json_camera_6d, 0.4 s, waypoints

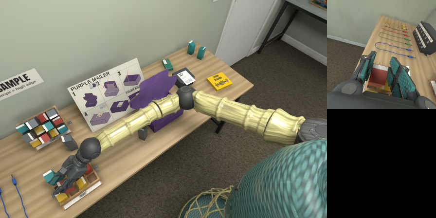R -446 325 825, -67 72 19, -60 -67 44, 39. Base. Camera 1053, 4 -56 -83
{"arm": {"position": [-0.446, 0.325, 0.825], "rotation": [-0.444, -0.180, -0.878, -0.598, -0.670, 0.440], "gripper": 0.039}, "base": [0.000, 0.000, 0.000]}

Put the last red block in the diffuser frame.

{"arm": {"position": [-0.445, 0.341, 0.849], "rotation": [-0.448, -0.171, -0.877, -0.590, -0.680, 0.434], "gripper": 0.030}, "base": [0.000, 0.000, 0.000]}
